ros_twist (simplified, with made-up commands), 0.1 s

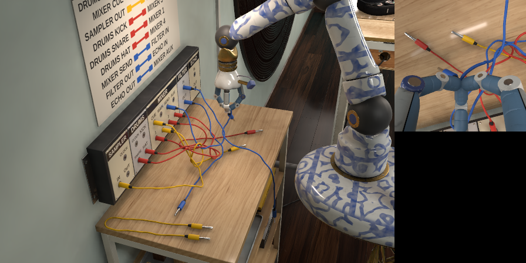R 491 -107 137, -3 5 -100, 75 66 1, 0, tips 0 -7 134, 8 6 134, -4 4 133. Base. Camera 90 1079 896, 33 -76 -56, -93 -37 -5

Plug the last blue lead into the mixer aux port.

twist: {linear: {x: -0.063, y: -0.054, z: -0.052}, angular: {x: -0.12, y: -0.02, z: -1.42}}
gripper: {position: 0.000}
thumb: {thumb_x: 0.000, thumb_y: 0.000, thumb_z: 0.000}
index: {index_x: 0.000, index_y: 0.000, index_z: 0.000}
middle: {middle_x: 0.000, middle_y: 0.000, middle_z: 0.000}
cmd_vel: {linear: {x: 0.000, y: 0.000}, angular: {z: 0.00}}
